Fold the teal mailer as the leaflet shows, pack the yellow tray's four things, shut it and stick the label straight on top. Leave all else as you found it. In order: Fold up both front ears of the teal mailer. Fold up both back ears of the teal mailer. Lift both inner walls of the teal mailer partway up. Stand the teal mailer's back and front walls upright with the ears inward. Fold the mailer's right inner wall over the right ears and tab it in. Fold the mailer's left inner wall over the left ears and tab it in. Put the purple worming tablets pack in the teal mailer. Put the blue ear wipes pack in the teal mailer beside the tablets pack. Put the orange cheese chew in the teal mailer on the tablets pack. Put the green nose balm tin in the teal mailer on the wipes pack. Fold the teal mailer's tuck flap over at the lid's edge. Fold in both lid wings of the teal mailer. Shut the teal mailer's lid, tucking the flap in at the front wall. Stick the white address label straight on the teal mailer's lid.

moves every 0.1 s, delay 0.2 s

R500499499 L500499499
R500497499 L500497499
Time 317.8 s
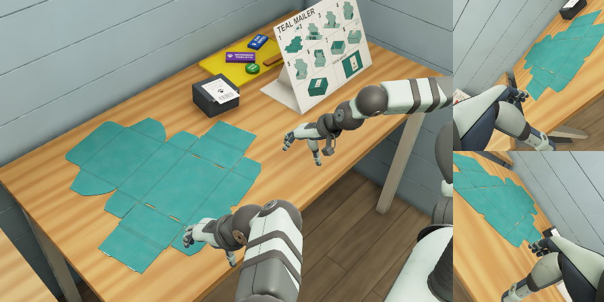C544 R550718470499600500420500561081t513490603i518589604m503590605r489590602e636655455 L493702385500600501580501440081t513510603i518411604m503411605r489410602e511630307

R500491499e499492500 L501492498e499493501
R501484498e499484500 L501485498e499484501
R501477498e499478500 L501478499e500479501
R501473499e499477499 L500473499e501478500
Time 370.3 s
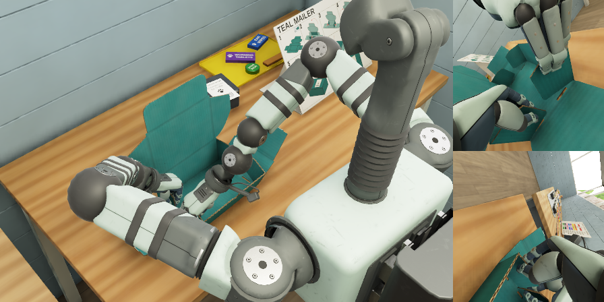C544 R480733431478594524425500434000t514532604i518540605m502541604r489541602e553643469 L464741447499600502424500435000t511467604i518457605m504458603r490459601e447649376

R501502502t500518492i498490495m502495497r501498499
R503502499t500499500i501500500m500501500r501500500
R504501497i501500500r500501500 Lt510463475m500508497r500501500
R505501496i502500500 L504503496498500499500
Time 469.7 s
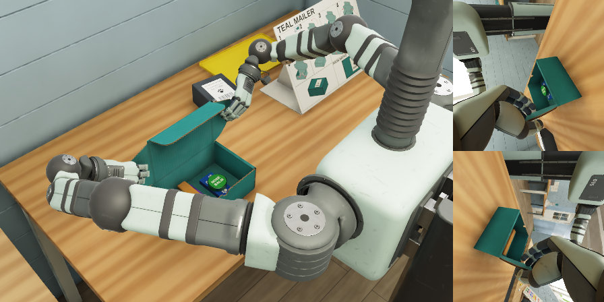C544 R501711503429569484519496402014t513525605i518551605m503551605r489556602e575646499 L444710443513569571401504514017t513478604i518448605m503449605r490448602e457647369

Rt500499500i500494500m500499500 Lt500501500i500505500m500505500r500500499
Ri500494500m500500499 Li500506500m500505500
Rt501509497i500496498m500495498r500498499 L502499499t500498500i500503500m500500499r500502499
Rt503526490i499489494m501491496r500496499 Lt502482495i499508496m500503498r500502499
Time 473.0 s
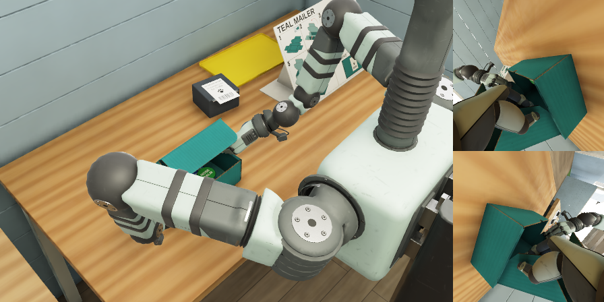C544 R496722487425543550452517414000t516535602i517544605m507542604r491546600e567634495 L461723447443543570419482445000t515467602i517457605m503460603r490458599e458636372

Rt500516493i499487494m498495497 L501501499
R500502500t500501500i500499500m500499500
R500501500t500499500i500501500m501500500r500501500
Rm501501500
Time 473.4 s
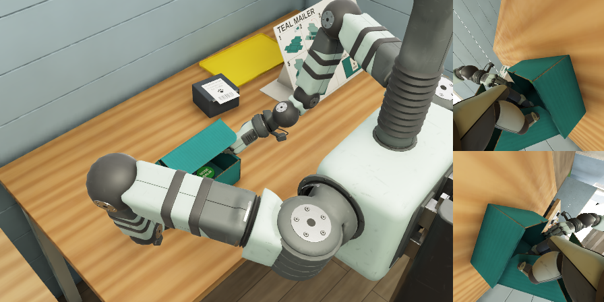C544 R496723487425543550452517414000t516533603i517545605m506543604r491546600e567634495 L461723447443543570419482445000t515467602i517457605m503460603r490458599e458636372

Rt500500499i500501499r500502500
Ri500502500m500502500r500502500 Lt496473485m501506497
R501500498t499496500i500507500m501506500r500506501
R505500495500500499500t498490501i500513500m500510500r500511501
R517500486497502496500t497485502i500513501m499511501r499513502
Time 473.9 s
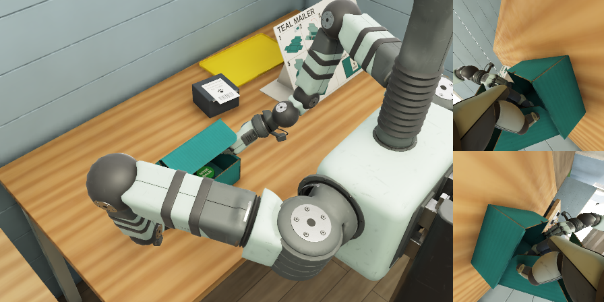C544 R496723487425543550452517414003t516531603i517547605m507546604r490549600e567634495 L461723447443543570419482445000t514467602i517457605m502460603r490458599e458636372

R529500477494504493500t497486501m497509501r499509501e510492503
R535499477491504491500t498494501m498506501r499504501e514488504
R536498484488504490500t499500500i500501500r499500500e513485502
R536496503483504489500t500503500m498502500r500499500
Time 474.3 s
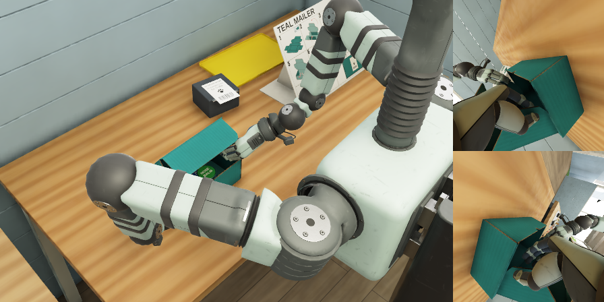C544 R505724481431552550450515415029t513517604i518559605m505557605r490560602e571631496 L461723447443543570418482445000t514467602i517457605m502460603r490458599e458636371

R535492519478504488500
R527482523475505487500m499500500 Lt496473485i498525483m502507496
R517470518474507486500
R506459510474510486500
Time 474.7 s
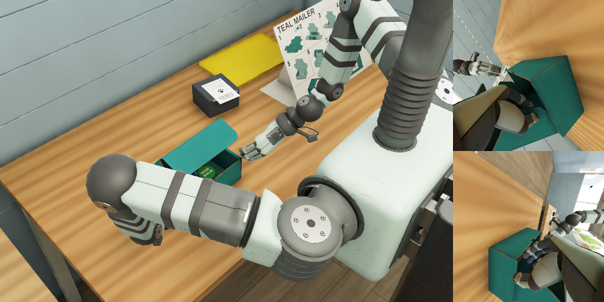C544 R520722483444575536447501416028t512518604i518559605m503560605r489560602e581619496 L461723447443543570418482445000t513467602i517457605m502460603r490458599e458636371

R499453504475511486500
R494454500476511487500
R490459496478510488500
R480475486483508491500
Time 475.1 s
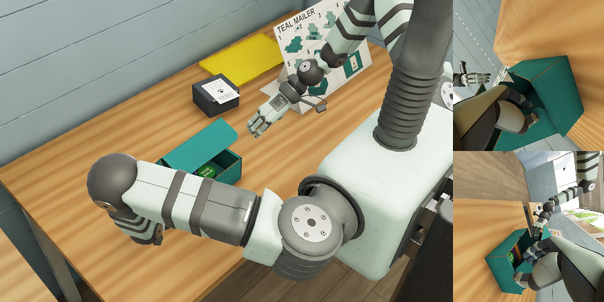C544 R523705486464593510434482427028t513519604i518559605m504560605r490560602e589605491 L461723447443543570418482445000t513467602i517457604m502460603r490458599e458636372

R469490475489505494500
R463499469494502495500
R461501467495501496500
R461502466495502497500
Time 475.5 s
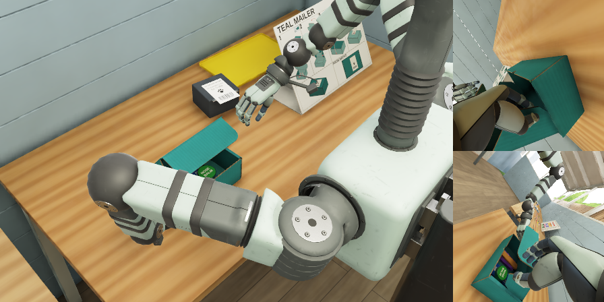C544 R511696477476597491424476439028t513519604i518559605m504560605r490560602e582603488 L461723447443543570418482445000t513467602i517458604m502460603r490458599e458636372

R465503468496502497500
R475504477498501498500
R486506488
R495504496 Lt495473485i498526482
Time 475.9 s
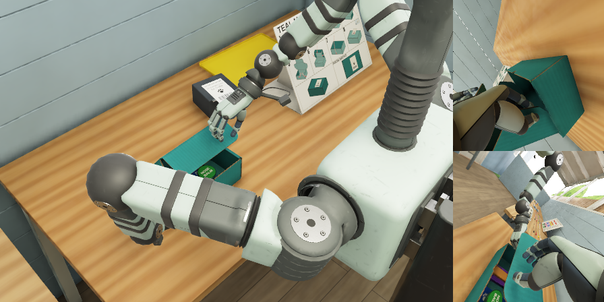C544 R496697464481597486422476442028t513519604i518559605m504560605r490560602e569606484 L461723447443543570418482445000t513467602i517457604m502460603r490458599e458636372

R499501499
hold
hold
hold
